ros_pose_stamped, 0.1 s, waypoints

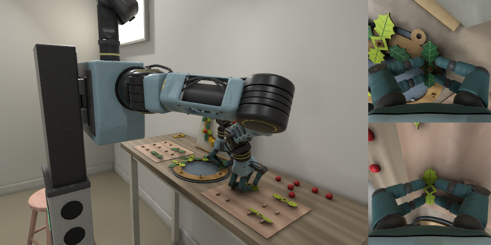R 437 -274 -1, 36 1 -93, -93 -1 -36, 14, tips 19 -15 109, 19 16 109, -19 16 109, -19 -15 109. L 477 -101 1, 1 1 -100, 53 -85 0, 17, tips 19 17 108, 19 -16 108, -19 -16 109, -19 16 108. Base. Camera -178 -749 397, 56 80 -22, 82 -57 1
right_pose: {position: {x: 0.4366, y: -0.2736, z: -0.0006}, orientation: {x: -0.698, y: 0.692, z: -0.127, w: 0.133}}
right_gripper: {position: 0.0141}
right_thumb: {thumb_x: 0.0186, thumb_y: -0.0145, thumb_z: 0.1087}
right_index: {index_x: 0.0186, index_y: 0.0157, index_z: 0.1089}
right_middle: {middle_x: -0.0186, middle_y: 0.0164, middle_z: 0.1091}
right_ring: {ring_x: -0.0186, ring_y: -0.0152, ring_z: 0.1090}
left_pose: {position: {x: 0.4768, y: -0.1006, z: 0.0012}, orientation: {x: -0.961, y: -0.277, z: -0.006, w: 0.003}}
left_gripper: {position: 0.0165}
left_thumb: {thumb_x: 0.0186, thumb_y: 0.0165, thumb_z: 0.1084}
left_index: {index_x: 0.0186, index_y: -0.0162, index_z: 0.1084}
left_middle: {middle_x: -0.0186, middle_y: -0.0160, middle_z: 0.1085}
left_ring: {ring_x: -0.0186, ring_y: 0.0162, ring_z: 0.1083}
base: {forward: 0.0000, left: 0.0000, turn_left: 0.000}

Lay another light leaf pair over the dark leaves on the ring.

right_pose: {position: {x: 0.4381, y: -0.2749, z: 0.0035}, orientation: {x: -0.697, y: 0.692, z: -0.129, w: 0.136}}
right_gripper: {position: 0.0000}
right_thumb: {thumb_x: 0.0186, thumb_y: -0.0131, thumb_z: 0.1074}
right_index: {index_x: 0.0186, index_y: 0.0120, index_z: 0.1064}
right_middle: {middle_x: -0.0186, middle_y: 0.0115, middle_z: 0.1065}
right_ring: {ring_x: -0.0186, ring_y: -0.0111, ring_z: 0.1064}
left_pose: {position: {x: 0.4775, y: -0.1011, z: 0.0009}, orientation: {x: -0.961, y: -0.278, z: 0.000, w: -0.001}}
left_gripper: {position: 0.0016}
left_thumb: {thumb_x: 0.0186, thumb_y: 0.0149, thumb_z: 0.1072}
left_index: {index_x: 0.0186, index_y: -0.0139, index_z: 0.1071}
left_middle: {middle_x: -0.0186, middle_y: -0.0138, middle_z: 0.1071}
left_ring: {ring_x: -0.0186, ring_y: 0.0134, ring_z: 0.1072}
base: {forward: -0.0002, left: 0.0004, turn_left: 0.000}
